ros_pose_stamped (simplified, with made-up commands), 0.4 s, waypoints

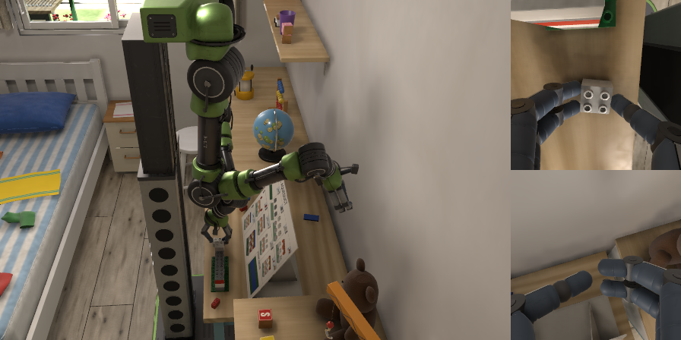R 455 -285 412, 50 -18 -85, -23 -97 7, 6, tips 0 -12 129, 12 11 130, -12 11 131. L 63 -26 24, 0 0 -100, -99 17 0, 30, tips 0 24 145, 12 -23 147, -12 -23 147. Base. Camera 74 -1263 1305, 8 79 -61, 100 -9 2
right_pose: {position: {x: 0.4548, y: -0.2847, z: 0.4120}, orientation: {x: 0.956, y: -0.102, z: 0.266, w: 0.063}}
right_gripper: {position: 0.0059}
right_thumb: {thumb_x: 0.0000, thumb_y: -0.0121, thumb_z: 0.1295}
right_index: {index_x: 0.0115, index_y: 0.0106, index_z: 0.1302}
right_middle: {middle_x: -0.0115, middle_y: 0.0111, middle_z: 0.1307}
left_pose: {position: {x: 0.0630, y: -0.0260, z: 0.0237}, orientation: {x: 0.645, y: -0.765, z: 0.000, w: 0.000}}
left_gripper: {position: 0.0296}
left_thumb: {thumb_x: 0.0000, thumb_y: 0.0236, thumb_z: 0.1451}
left_index: {index_x: 0.0115, index_y: -0.0231, index_z: 0.1467}
left_middle: {middle_x: -0.0115, middle_y: -0.0231, middle_z: 0.1467}
base: {forward: 0.0000, left: 0.0000, turn_left: 0.000}

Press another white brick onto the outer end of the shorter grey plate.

right_pose: {position: {x: 0.4548, y: -0.2846, z: 0.4121}, orientation: {x: 0.956, y: -0.102, z: 0.267, w: 0.064}}
right_gripper: {position: 0.0063}
right_thumb: {thumb_x: 0.0000, thumb_y: -0.0121, thumb_z: 0.1298}
right_index: {index_x: 0.0115, index_y: 0.0112, index_z: 0.1306}
right_middle: {middle_x: -0.0115, middle_y: 0.0114, middle_z: 0.1309}
left_pose: {position: {x: 0.0629, y: -0.0257, z: 0.0217}, orientation: {x: 0.646, y: -0.763, z: 0.000, w: 0.000}}
left_gripper: {position: 0.0108}
left_thumb: {thumb_x: 0.0000, thumb_y: -0.0017, thumb_z: 0.1344}
left_index: {index_x: 0.0115, index_y: -0.0021, index_z: 0.1396}
left_middle: {middle_x: -0.0115, middle_y: -0.0021, middle_z: 0.1396}
base: {forward: -0.0002, left: 0.0000, turn_left: 0.000}
